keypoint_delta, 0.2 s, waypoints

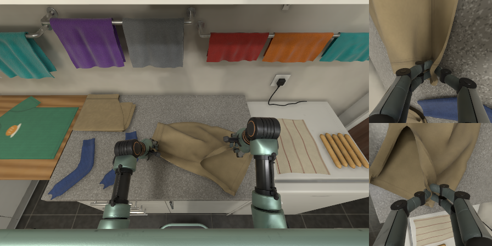R 213 630 325, -7 97 25, -5 -25 97, 0, tips 0 -7 144, 12 6 144, -12 6 147. L -151 735 372, 21 86 46, -37 50 -78, 0, tips 0 15 144, 12 -2 146, -12 -3 146. Base. Head 0 54. Camera 909, 0 81 58, 100 0 0

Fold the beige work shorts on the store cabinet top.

R501506478499500502506500502t500527483i500483491m500475486 L500501500501497504498501497t500473485i500523486m500522486
